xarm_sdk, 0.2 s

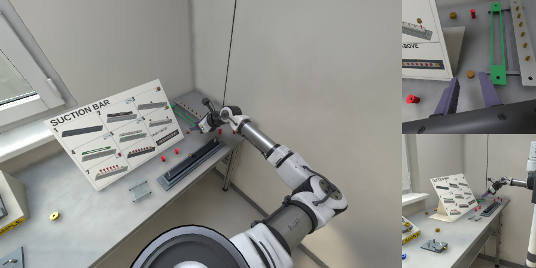R 816 -71 69, 50 58 -64, 75 -66 0, 34. Base. Head -9 46. Camera 250 -13 598, 69 -11 -72, -16 -99 0
arm.set_servo_cartesian([815.9, -70.8, 69.5, -179.8, -49.9, 48.7])
arm.set_gripper_position(262)
base.move(0.0, 0.0, 0.0)
head.move(-9.1, 45.8)

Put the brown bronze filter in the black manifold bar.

arm.set_servo_cartesian([816.2, -71.1, 68.5, -180.0, -49.9, 48.7])
base.move(0.2, -0.1, 0.0)
